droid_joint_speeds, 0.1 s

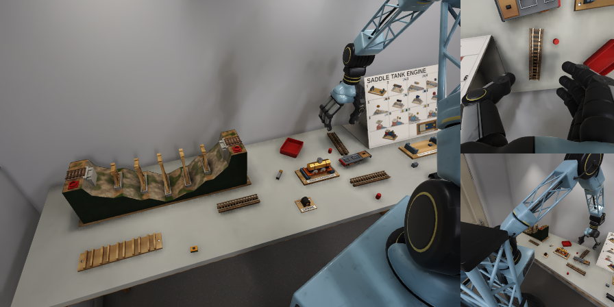R joints 52 45 13 95 -13 41 -94, 581 -488 114, 0 0 -100, 48 88 0, 89, tips 0 -56 176, 30 55 178, 0 55 178, -30 55 178. Torso joints 608. Camera 81 401 731, 64 -42 -65, -57 -82 -4

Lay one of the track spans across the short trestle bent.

[-0.05, 0.12, -0.05, 0.16, -0.06, -0.29, 0.08, 0.40, 0.000, 0.000, 0.000, 0.000, 0.000, 0.000, 0.000, 0.000, 0.000, 0.000, 0.000, 0.000, 0.000]
